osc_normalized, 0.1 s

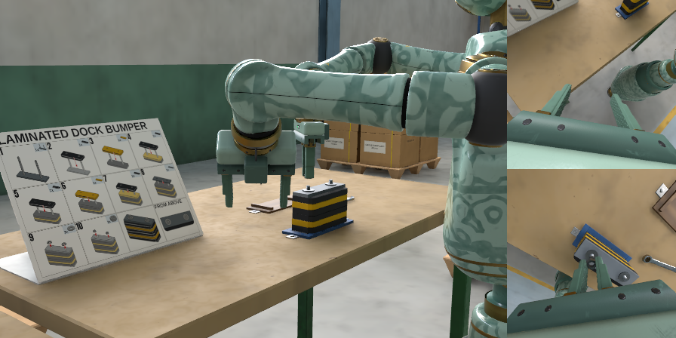R 466 1 145, 0 -1 -100, 55 -83 1, 16. L 374 495 193, 23 -52 -82, -91 -41 -1, 72. Base. Camera -14 1343 403, 41 -89 -17, -91 -42 0

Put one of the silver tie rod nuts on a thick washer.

[0.000, 0.001, -0.011, 0.000, 0.000, 0.000, 1.00, 0.000, 0.000, 0.000, 0.000, 0.000, 0.000, -0.32, 0.000, 0.000, 0.000]
